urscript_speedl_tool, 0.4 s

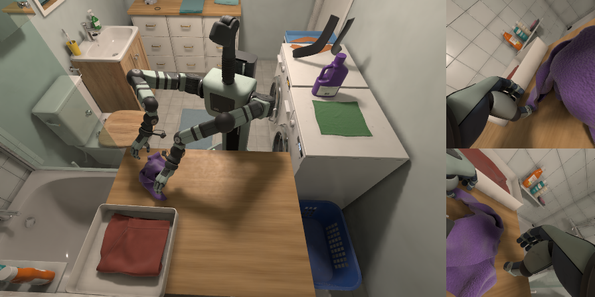R -413 891 605, -8 99 -7, -66 -10 -74, 44, tips 13 11 104, 17 68 105, 4 68 105, -11 68 102. L -305 955 448, -17 94 -29, 48 34 81, 31, tips 15 -27 104, 18 -71 105, 3 -71 105, -11 -71 102. Base. Camera 1821, 0 81 58, 100 0 0

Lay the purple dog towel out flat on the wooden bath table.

speedl(in_tool([0.000, 0.000, 0.000, 0.00, 0.00, 0.00]), a=5) # right
rq_move(116) # right
set_thumb([0.000, 0.000, 0.000]) # right
set_index([0.000, 0.000, 0.000]) # right
set_middle([0.000, 0.000, 0.000]) # right
set_ring([0.000, 0.000, 0.000]) # right
speedl(in_tool([0.017, 0.011, 0.010, 0.05, 0.00, 0.00]), a=5) # left
rq_move(157) # left
set_thumb([0.000, 0.000, 0.000]) # left
set_index([0.000, 0.000, 0.000]) # left
set_middle([0.000, 0.000, 0.000]) # left
set_ring([0.000, 0.000, 0.000]) # left
set_base([0.000, 0.000, 0.000])
